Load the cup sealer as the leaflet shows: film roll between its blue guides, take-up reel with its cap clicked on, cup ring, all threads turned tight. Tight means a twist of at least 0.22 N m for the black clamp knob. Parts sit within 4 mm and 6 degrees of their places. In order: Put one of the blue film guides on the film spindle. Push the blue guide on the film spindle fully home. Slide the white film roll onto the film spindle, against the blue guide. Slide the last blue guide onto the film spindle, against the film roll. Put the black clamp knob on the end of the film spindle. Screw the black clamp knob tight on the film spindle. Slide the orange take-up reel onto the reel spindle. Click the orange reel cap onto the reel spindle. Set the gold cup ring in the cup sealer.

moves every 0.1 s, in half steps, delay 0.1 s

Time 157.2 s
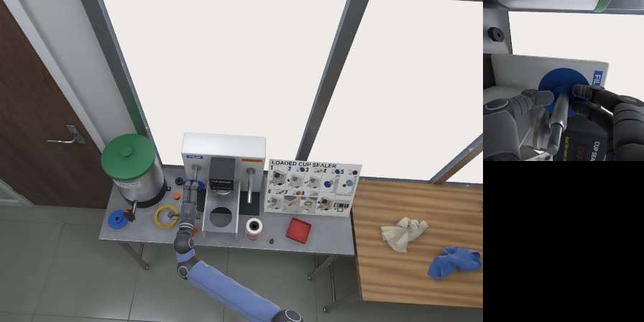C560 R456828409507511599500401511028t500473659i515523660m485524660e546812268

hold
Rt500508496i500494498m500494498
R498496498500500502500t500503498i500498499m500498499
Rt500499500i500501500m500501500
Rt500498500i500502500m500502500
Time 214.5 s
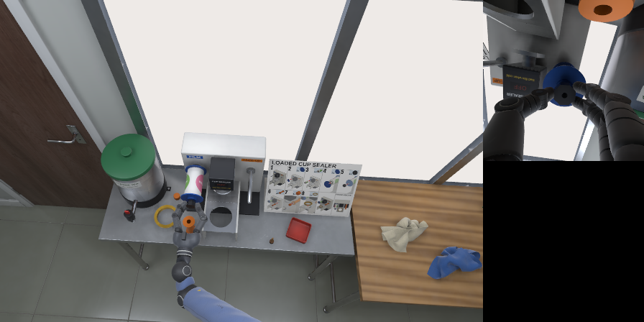C560 R455828384506500600400503506029t500474676i515526678m485526678e527765253

R497498495506500600500e502508486
R497498495506500600500
R496498497506500600500e502508488
R496498497506500602500
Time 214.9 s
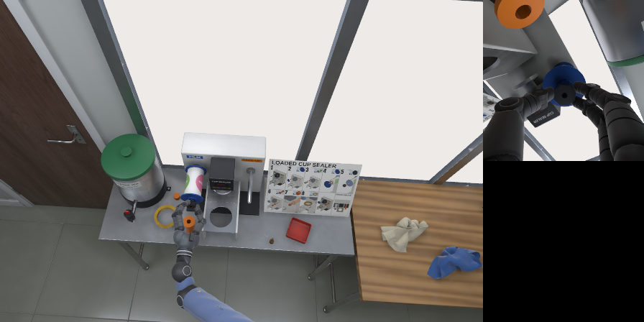C560 R455828384506500600424435505029t500474676i515526678m485526678e527767250

R496498497506500602500e500508488
R496498497506500600500
R496496497506500600500e500508488
R496496497506500600500
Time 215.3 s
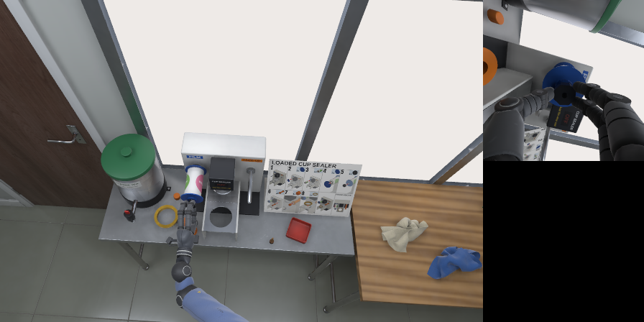C560 R455828384506501600488401501029t500474676i515526678m485526678e527769247

R496496497506500600500e502508488
R499496496506500600500
R498496498506500600500e500508488
R498496498506500600500
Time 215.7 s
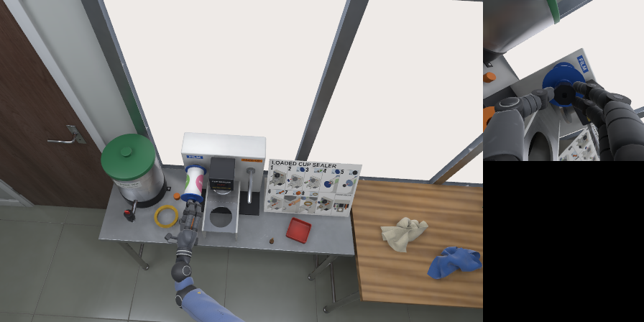C560 R455828384506501600558419497029t500474676i515526678m485525678e527772245

R498496498506500600500e500508488
R498496498506500600500
R498496498506500600500e500510486
R499496496506500600500
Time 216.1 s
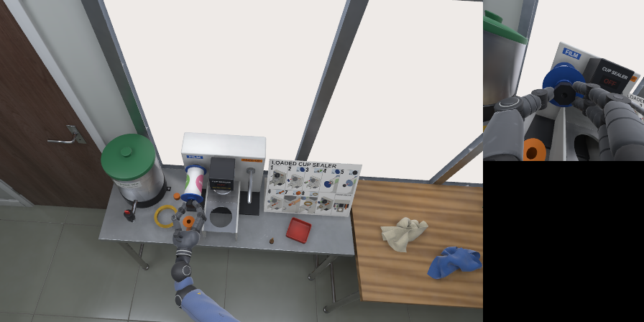C560 R454828384505501600598480495029t500474676i515526678m485525678e526774242

R499496496506502598500e498510488
R498496498505502567500
R498498498502500529500
hold
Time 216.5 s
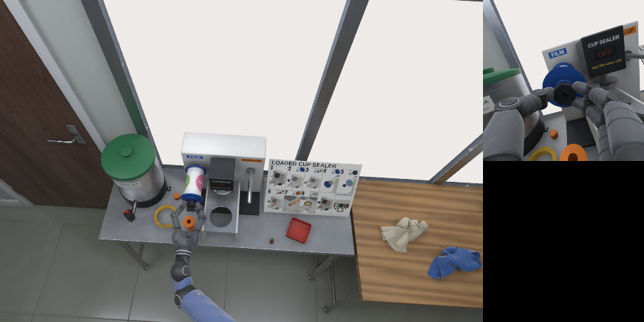C560 R454828384506500600593536494029t500474676i515526678m485525678e526776240

hold
Rt500515495i500489497m500489497
R499498496501500496500t500506498i500496499m500495499
Rt500499500i500501500m500501500
Rt500498500i500502500m500502500
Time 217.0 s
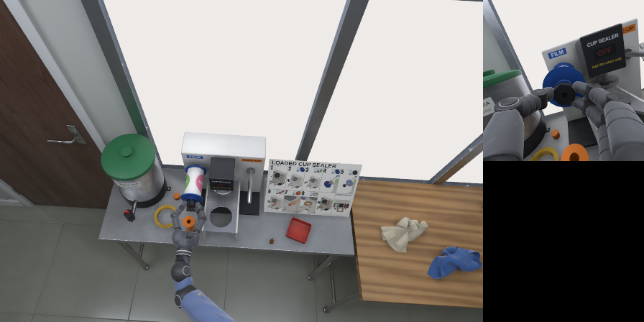C560 R454828384506500600593537495030t500473677i515526678m485526678e526776239

R496496497499500492500t500498500i500503500m500503500
R494496497499500478500t500497500i500504500m500504500
R496496497497500447500t500494500i500507500m500507500
R496496499496500417500t500495500i500505500m500506500e502488514
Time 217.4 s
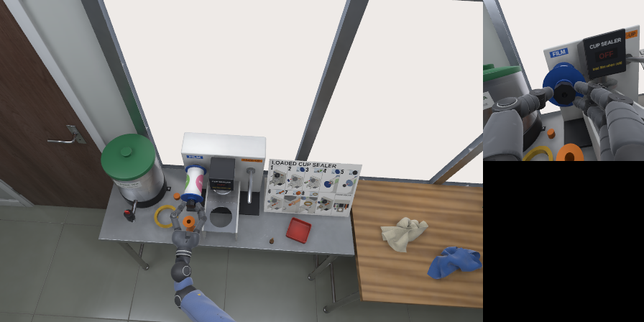C560 R454828384506500600597525495038t500469677i515530678m485529678e526776239

R498496500494500402500i500503500m500504500
R498498500494500400500m500501500e504484517
R499500496494500400500
R498496498494500400500e502486514
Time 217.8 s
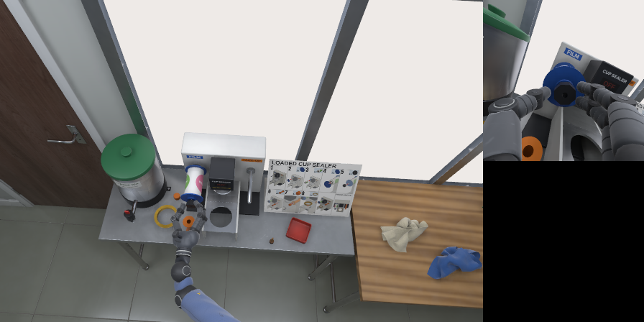C560 R454828384505500600590456495046t500465677i515534678m485534678e526774242

R498498498494500400500
R498496500494500400500e502488514
R498498498494500400500
R498496498494500400500e502486514
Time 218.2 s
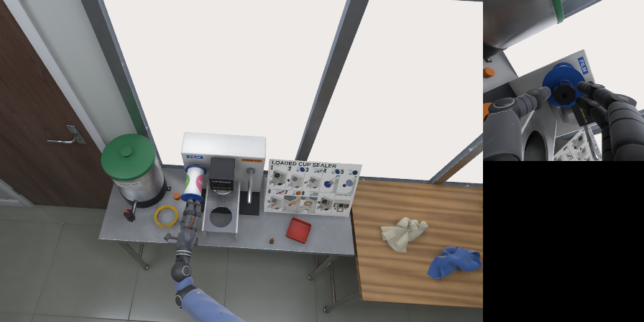C560 R454828384506501600536407498046t500465677i515534678m485534678e526772245

R498496498494500402500
R498496498494500402500e502484514
R498498498494500400500
R500496498494500400500
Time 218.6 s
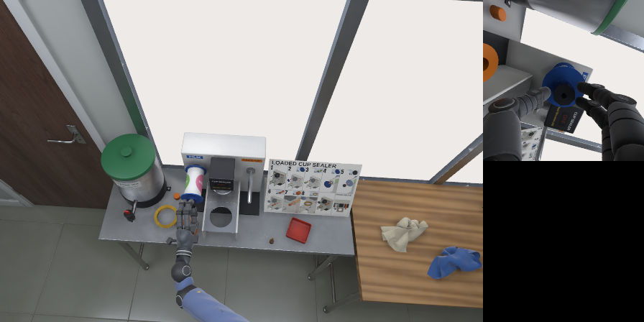C560 R455828384506501600465406503046t500465677i515534678m485534678e527769248

R498494498494500400500e502486512
R498494498494500400500
R498496498494500400500e500488514
R498498498494500400500
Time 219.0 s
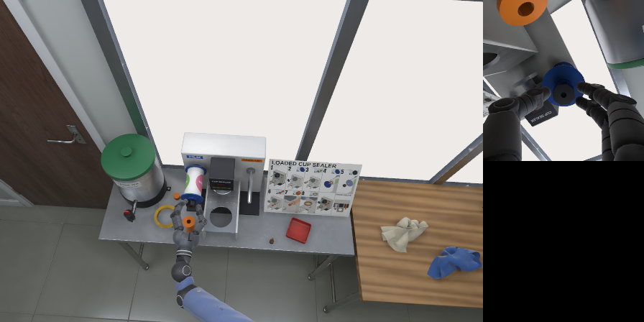C560 R455828384506501600411455506046t500465677i515534678m485534678e527767251

R498494498496500400500e500488514
R498494498494500400500
R496496499494500400500e500486514
R496496499494500400500
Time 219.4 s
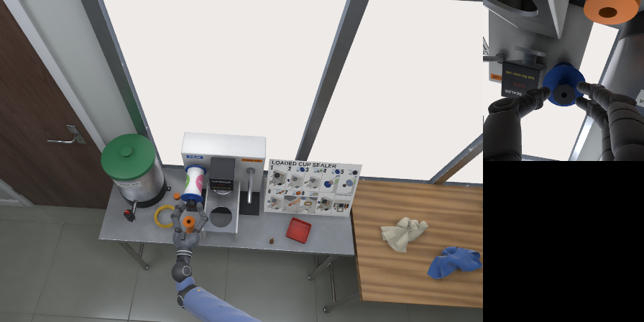C560 R455828384506501600404527505046t500465677i515534678m485534678e527764253

R496496497494500400500e498490514
R496494497494500400500
R496494497494500400500e498488516
R496496497494500402500
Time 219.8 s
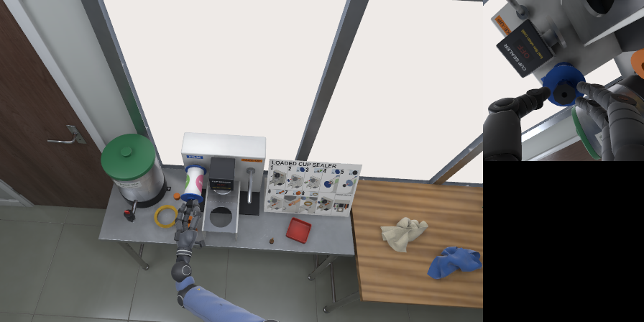C560 R455827384506501600447585502046t500465677i515534678m485534678e527762256

R496496499496500400500e498490516
R496498497494500400500
R496498499494500402500e496490516
R496496497496500427500
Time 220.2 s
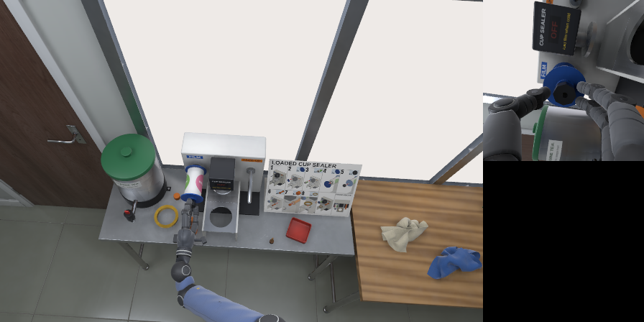C560 R455827384506501600517598498046t500465677i515534678m485534678e526760259

R496496497499500465500
hold
hold
R496496497500500500500t500505500i500495500m500494500
hold
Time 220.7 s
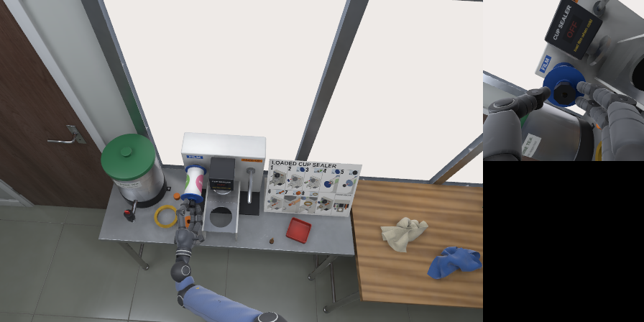C560 R454828384506501600541591497046t500465677i515534678m485534678e526759261

Rt500505500m500494500
Rt500505500i500495500m500494500
Rt500505500i500495500m500494500
Rt500505500i500501500m500498500
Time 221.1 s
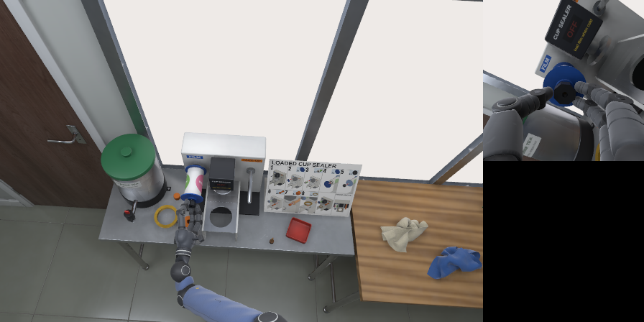C560 R454828384506501600541591497035t500471677i515529678m485528678e526759261

Rt500504499i500497499m500496499
Rt500510496i500492497m500491497
Rt500516494i500486496m500486495
Rt500517494i500486496m500485495
Rt500517494i500486496
hold
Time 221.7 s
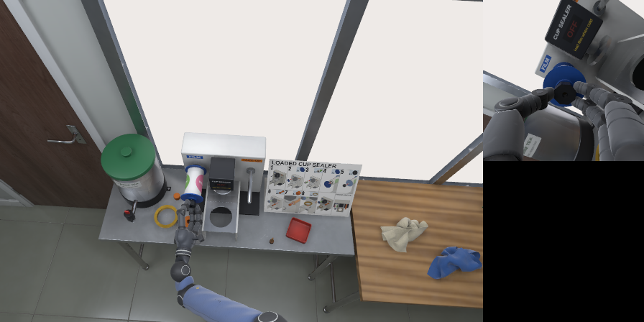C560 R454828384506501600541591497029t500474676i515527677m485525678e526759261

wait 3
R498496498501500504500
R498496498502500514500
R498496498503500547500
R498496498505500579500e503504490
R498498498505500592500
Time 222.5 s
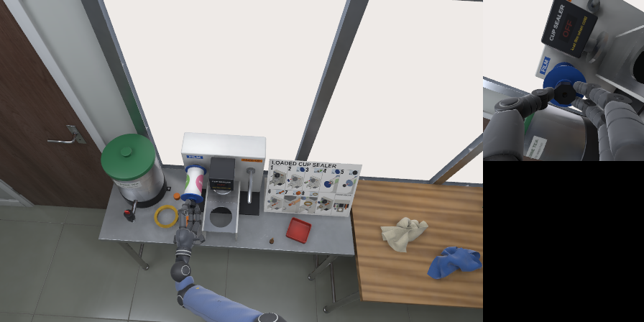C560 R454827384506500600525597498029t500474676i515527677m485525678e526760260

R498498498507500594500e504506488
R498498498506500596500
R498498498506500596500e504508486
R498498498506500596500
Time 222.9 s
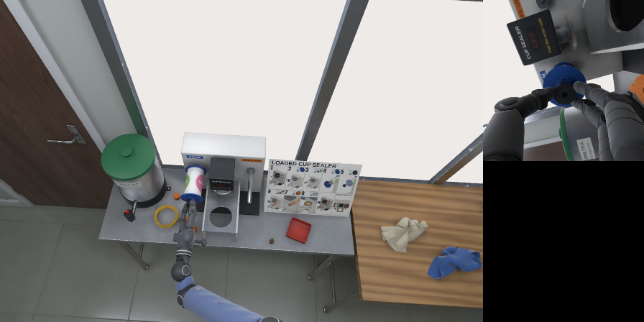C560 R455827384506500600457590502029t500474676i515526677m485525678e526762257

R498498498506500596500e504506486
R496500497505500596500
R496500497506500598500e502508486
R496500497506500600500
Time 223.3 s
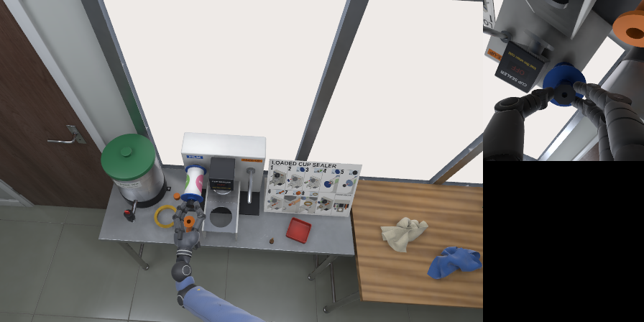C560 R455828384506501600409540505029t500473676i515526677m485525678e527764254

R496500497506500600500e502508486
R496500497506500600500
R494500497506500600500e502508488
R494498497506500600500
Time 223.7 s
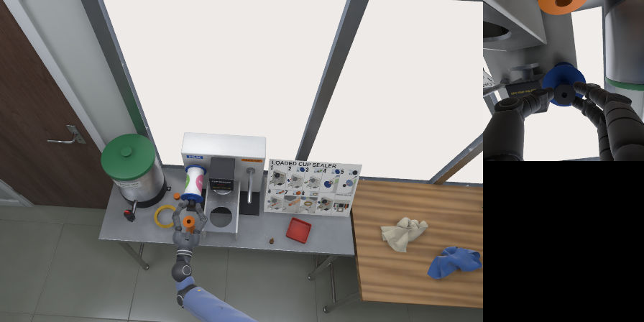C560 R455828384506500600405468506029t500473676i515526677m485525678e527766251

R494498497506500600500
R494498497506500600500e500510488
R494498497506500600500
R492498497508500600500e499510490
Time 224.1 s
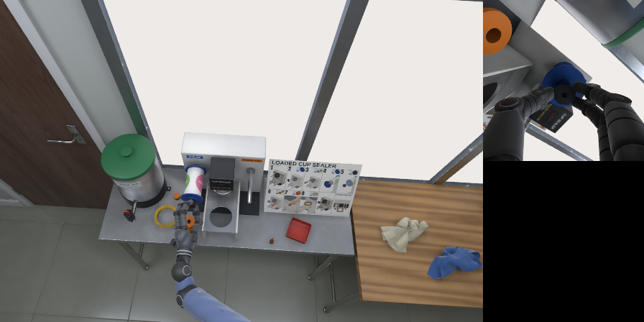C560 R455828384506501600452412504029t500473676i515526677m485525678e527769249

R492496497508500600500e500510488
R492496497506500600500e500510486
R494496497506500600500e500510486
R494496497506500600500
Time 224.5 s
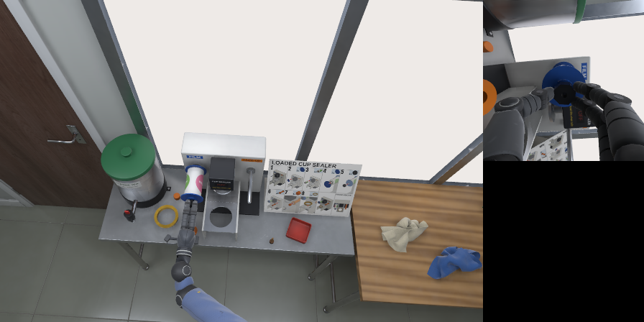C560 R455828384506500600524403499029t500474676i515526677m485525678e526771246

R494494497506500600500e500508486
R494494497508500602500
R494494497508500602500e500508488
R494494497506500600500
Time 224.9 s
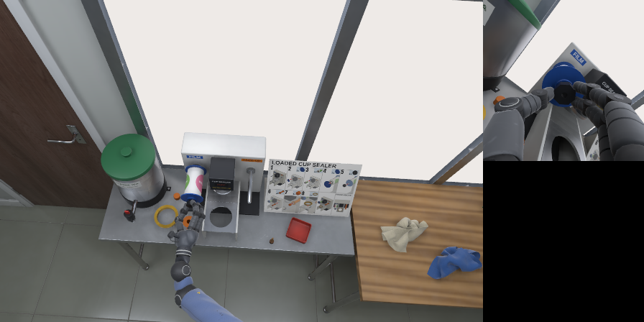C560 R454828384506501600583445495029t500474676i515526677m485525678e526774243

R496494497506500600500
R496494497508500600500e500510486
R496494497506500584500
R496494497503500547500
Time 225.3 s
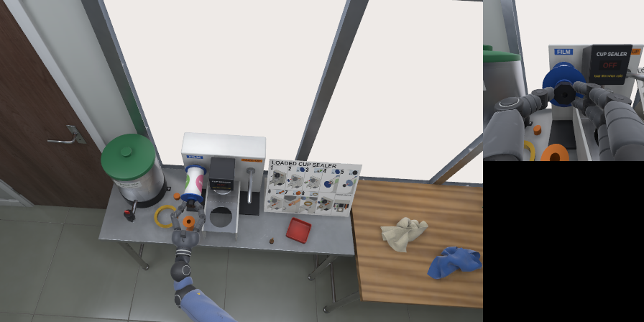C560 R454828384506501600599516494029t500474676i515526677m485525678e526776240

hold
R496496497
hold
Rt500511497i500493499m500492498
Rt500502500i500499500m500499500
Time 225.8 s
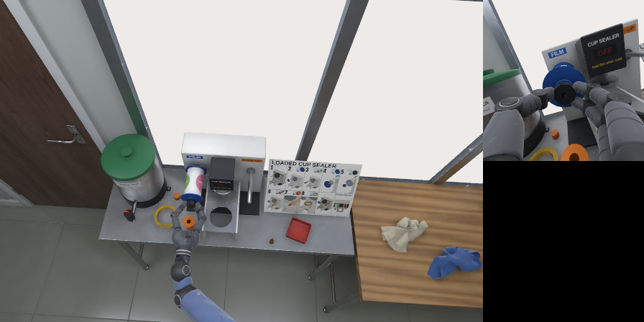C560 R454828384506500600593536494030t500474676i515527678m485525678e526777239

R496496497500500498500t500499500i500501500m500501500
Rt500497500i500502500m500502500
R498496498501500496500t500496499i500503499m500503499
R498496498499500490500t500493500i500506500m500506500
R498496498498500471500i500507500m500507500
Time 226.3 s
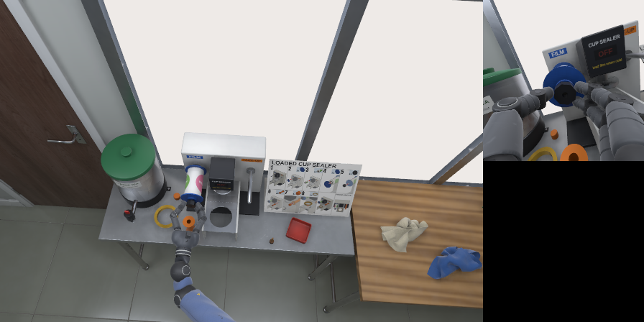C560 R454828384506500600594534494036t500470676i515530678m485529678e526777239

R498498498497500439500i500504500e505488511
R498498498494500412500i500500501m500502500
R498498500494500400500i500499500e504484515
R498498500494500400500
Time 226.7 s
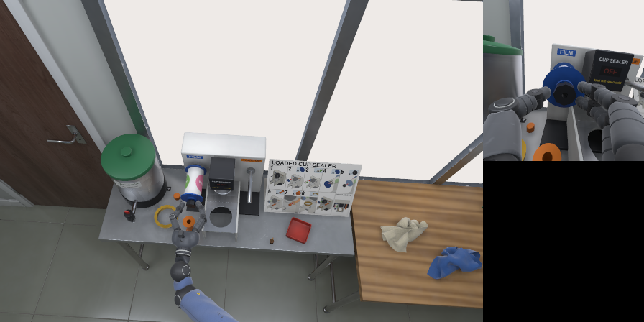C560 R454828384506500600599486494046t500465677i515535678m485534678e526775241

R498498498494500400500e502486514
R498498498494500402500
R498496498494500400500e504484513
R498498498494498400500
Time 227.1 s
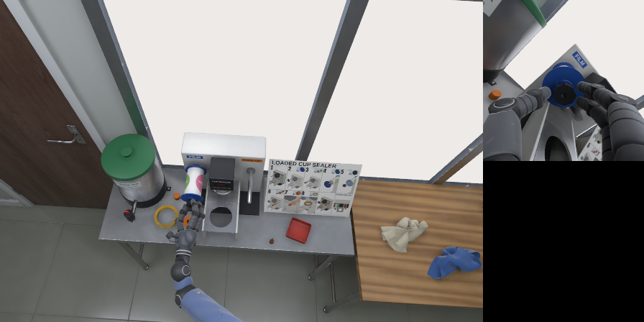C560 R454828384506500600564423496046t500465677i515534678m485534678e526773244

R498498498494500400500e504486513
R500496498494500402500
R498496498494500402500e502486512
R498496498494500402500
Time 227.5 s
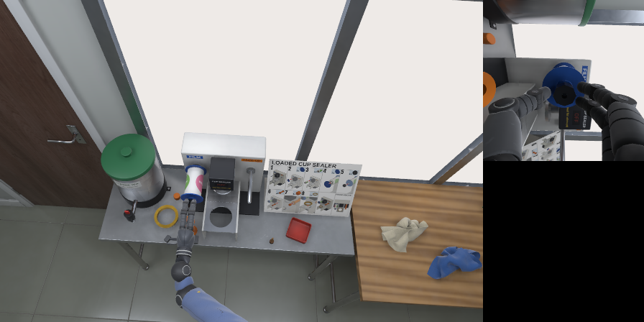C560 R455828384506501600495400501046t500465677i515534678m485534678e527771247

R498496498494500400500e500486514
R498496498494500400500
R500494500496500402500e502486514
R498498498494500402500
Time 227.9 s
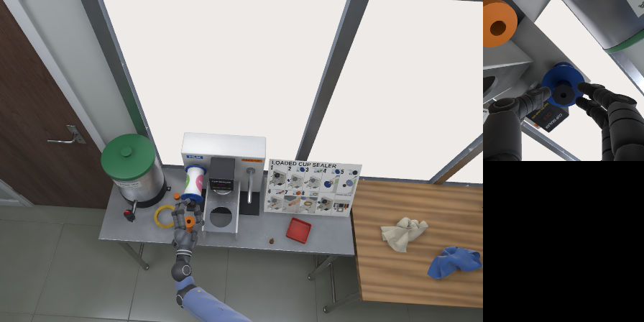C560 R455828384506501600429429505046t500465677i515534678m485534678e527768250

R498494498494500400500e502486512
R498496498494500400500
R498494498494500400500e500486514
R496496497494500402500
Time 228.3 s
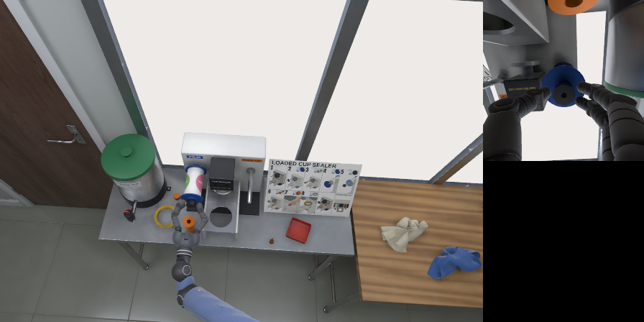C560 R455828384506501600400495506046t500465677i515534678m485534678e527765252

R496496497494500402500e500488514
R496496497496500402500
R496494497496500400500e498490514
R496494499494500400500
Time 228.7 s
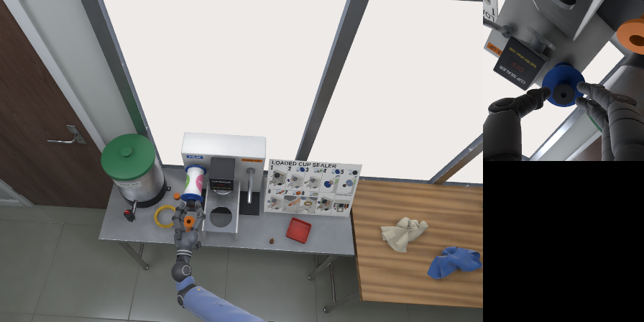C560 R455828384506500600422563504046t500465677i515534678m485534678e527763255

R496496499495500408500e498488514
R496498497498500445500
R498496498499500482500
hold
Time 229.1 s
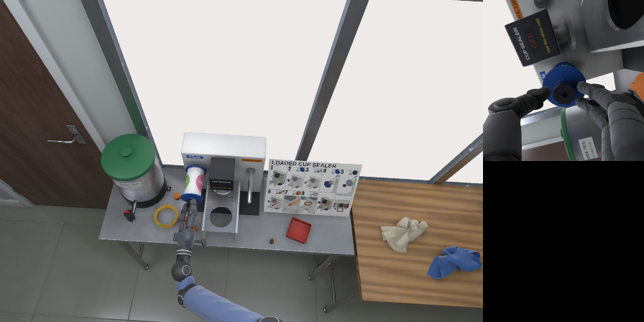C560 R455828384506500600464593502046t500465677i515534678m485534678e526761258

hold
Rt500505500i500495500m500495500
hold
Rt500505500m500495500
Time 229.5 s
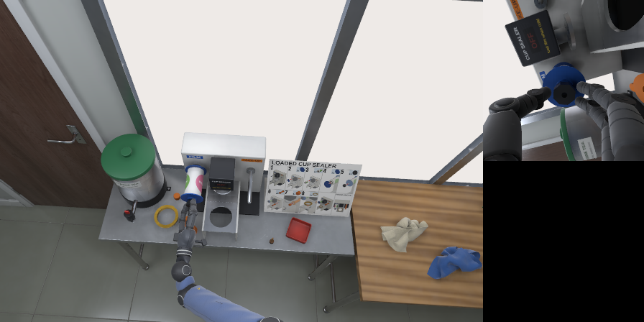C560 R455828384506501600464593501042t500467677i515532678m485532678e526761258

R498496498t500505500i500496500m500495500
Rt500505500i500496500m500495500
Rt500501500i500496500m500495500
Rt500501499i500499500m500499499
Rt500508497i500495498m500494498
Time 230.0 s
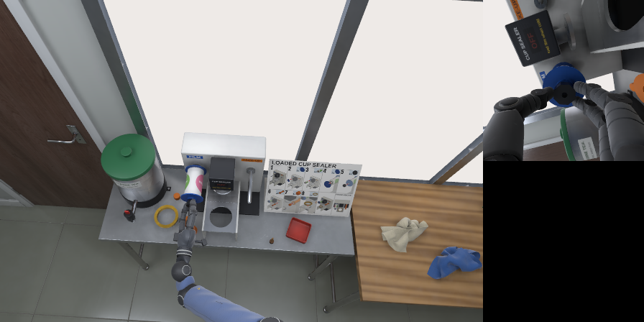C560 R455828384506501600464593501031t500473676i515527678m485527678e526761258

Rt500515495i500490497m500490496
Rt500519494i500487496m500486496
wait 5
R496496497502500502500
R496498497502500514500
R498498498503500547500
R498498498505500579500e501506490
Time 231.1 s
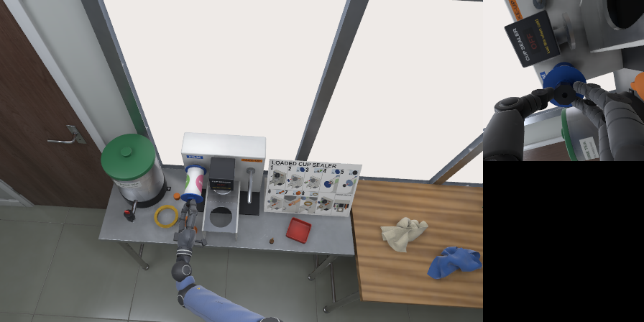C560 R455827384506500600460591502029t500474676i515526677m485526678e526761257

R498498498505500594500
R496498497506500596500
R496498497506500596500e502510488
R496498497506500598500
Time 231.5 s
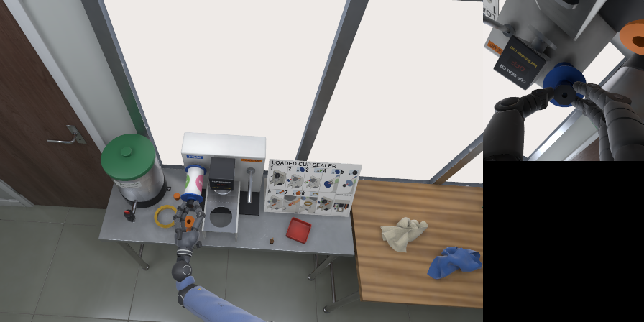C560 R455828384506500600413549505029t500474676i515526677m485525678e527764254

R496498497506500600500e502508488
R496498497506500600500
R496498497506500602500e502508486
R496498497506500602500
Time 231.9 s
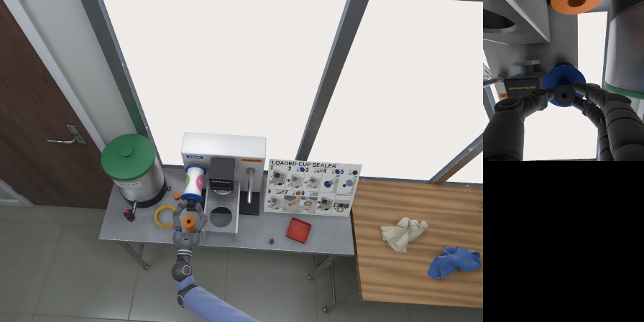C560 R455828384506500600403479506029t500474676i515526677m485525678e527766252

R494496497506500600500e502508488
R494496497506500600500
R494496497506500600500e500508488
R494496497506500600500
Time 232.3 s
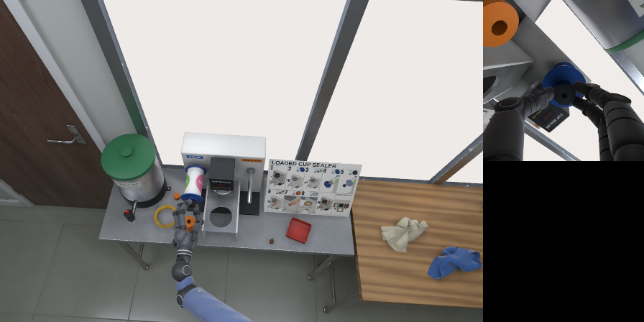C560 R455828385506501600443418504029t500474676i515526677m485525678e527768249

R494496497508500600500e500510488
R494496497508500600500
R494496497506500600500e502508488
R494494497506500600500
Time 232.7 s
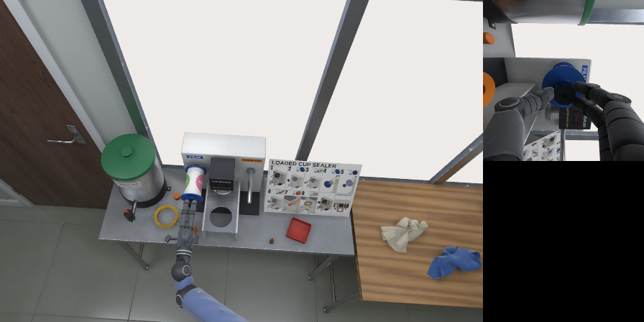C560 R455828385506500600514401499029t500474676i515526677m485526678e526771247

R496494497506500600500
R496494497506500600500e500508486
R496494497506500600500
R496494497508500600500e499508490
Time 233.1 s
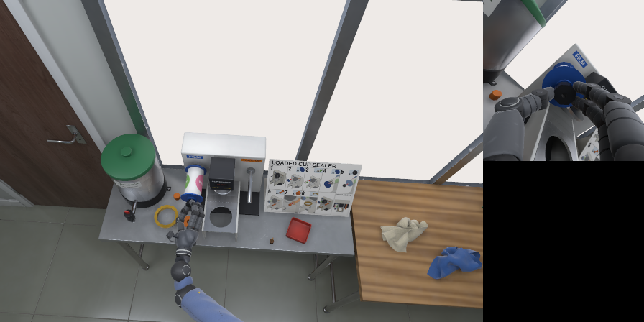C560 R454828385506501600577436496029t500474676i515526677m485526678e526773244

R496494497508500600500
R496496497506500600500e500508486
R496496497506500600500
R498496498504500571500
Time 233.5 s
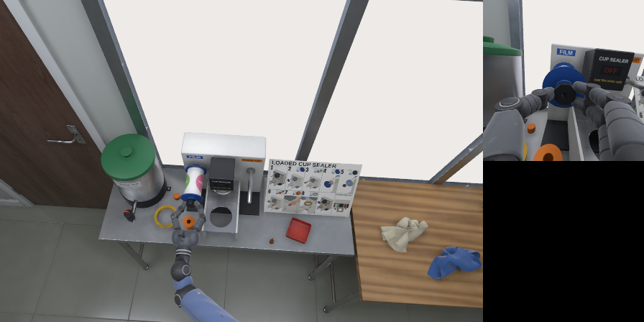C560 R454828385506501600600506494029t500474676i515526678m485526678e526776241

R498496498502500531500
hold
hold
Rt500511497i500492498m500491498
R496498497500500498500t500503499i500498499m500498499
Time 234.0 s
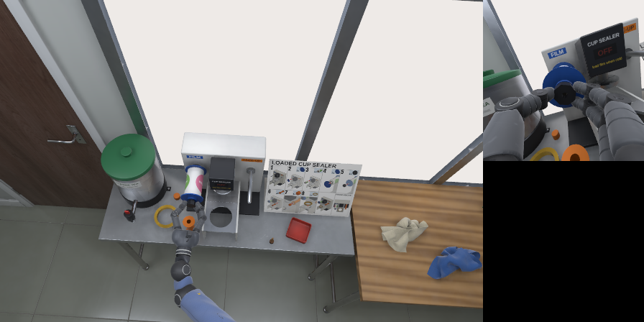C560 R454828385506501600593537494030t500474676i515526678m485526678e526777239

Rt500499500i500501500m500501500
R498498498500500498500t500498500i500502500m500502500
R498498498499500492500t500497500i500503500m500503500e501494506
R498496498499500478500t500494500i500505500m500505500e503492508
R498496500497500447500t500493500i500507500m500506500
R498496498495500419500t500495500i500504500m500504500e503488510
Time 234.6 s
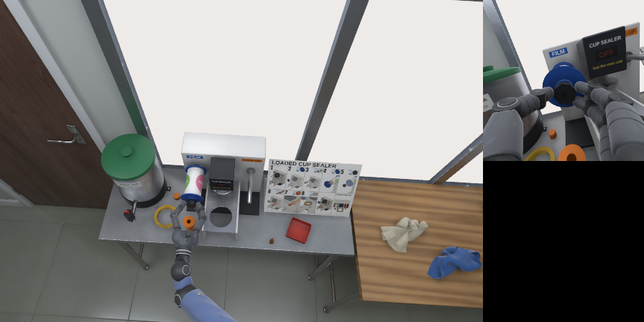C560 R454828385506501600595529494037t500470677i515530678m485530678e526776240

R498496498495500404500t500498500
R498496498494500400500e502486514
R496500497494500400500i500499500
R498496500494500402500e504486515
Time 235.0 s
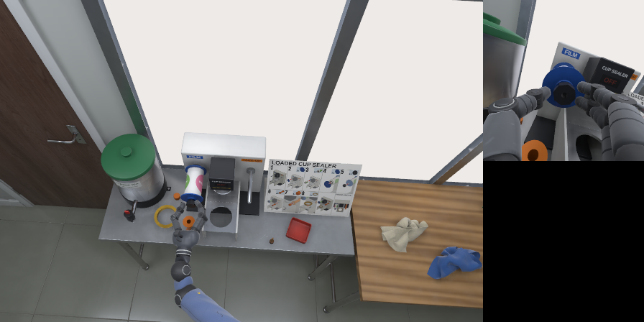C560 R454828385506500600593464495046t500465677i515534678m485533678e526774243

R498498498494500400500
R498496498494500400500e504484513
R498498498494500402500
R500496498494500402500e502484512
